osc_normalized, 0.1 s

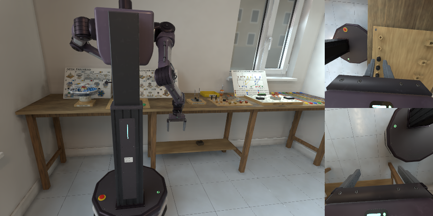R 118 -337 641, 0 0 -100, 0 100 0, 110. L 324 84 812, 0 0 -100, 100 0 0, 22. Base. Camera -990 -48 1184, 94 -15 -31, -15 -99 3

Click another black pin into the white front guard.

[0.000, 0.000, 0.000, 0.000, 0.000, 0.000, -1.00, 0.000, 0.001, -0.006, 0.000, 0.000, 0.000, 0.59, 0.000, 0.000, 0.000]
